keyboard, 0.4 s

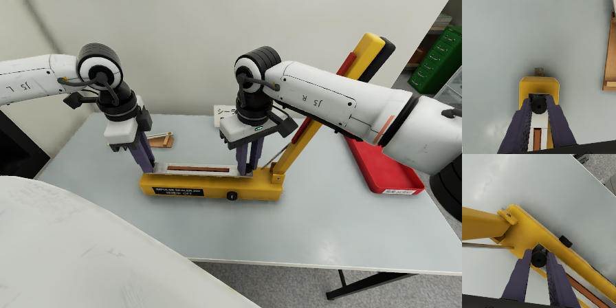R 43 411 320, 0 100 0, -88 0 -47, 25. L -221 412 333, 0 100 1, -13 -1 99, 25. Base. Head 29 48. Camera 519, 0 75 66, 100 0 0

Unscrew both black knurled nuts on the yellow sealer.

R> q1 z15 L> a1 w1 q2 z10
